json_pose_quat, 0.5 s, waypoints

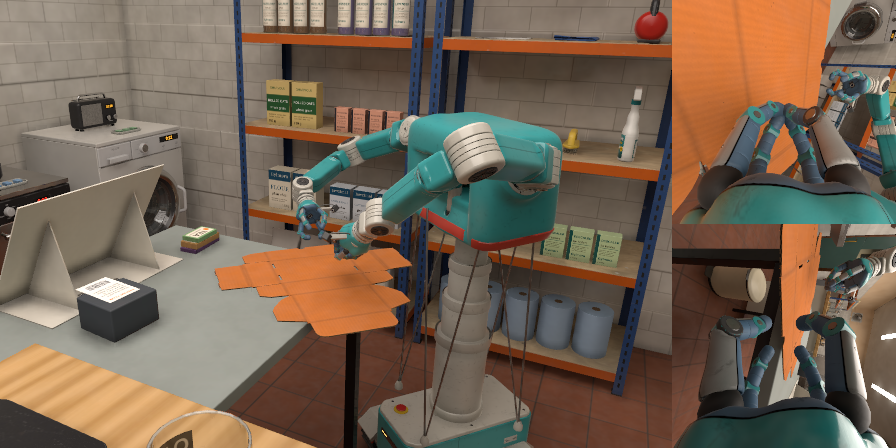R 411 -228 827, 14 93 -34, 73 13 68, 40, tips 0 -27 123, 26 0 123, 0 27 123, -26 0 123. L 442 40 867, 14 -73 -67, 67 -43 61, 0, tips 0 6 124, 8 0 124, 0 -6 124, -7 0 125. Base. Camera 976 1267 1424, -37 -87 -34, -92 39 2
{"right": {"position": [0.411, -0.228, 0.827], "rotation": [0.174, -0.364, -0.733, -0.548], "gripper": 0.040, "thumb": [0.000, -0.027, 0.123], "index": [0.026, 0.000, 0.123], "middle": [0.000, 0.027, 0.123], "ring": [-0.026, 0.000, 0.123]}, "left": {"position": [0.442, 0.040, 0.867], "rotation": [0.397, 0.842, 0.356, -0.087], "gripper": 0.000, "thumb": [0.000, 0.006, 0.124], "index": [0.008, 0.000, 0.124], "middle": [0.000, -0.006, 0.124], "ring": [-0.007, 0.000, 0.125]}, "base": [0.000, 0.000, 0.000]}

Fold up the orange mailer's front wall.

{"right": {"position": [0.414, -0.169, 0.805], "rotation": [0.179, -0.358, -0.736, -0.546], "ring": [-0.027, 0.000, 0.123]}, "left": {"position": [0.436, -0.015, 0.819], "rotation": [0.352, 0.863, 0.356, -0.069], "thumb": [0.000, 0.001, 0.121], "index": [-0.001, 0.000, 0.120], "middle": [0.000, 0.002, 0.120], "ring": [0.001, 0.000, 0.121]}}
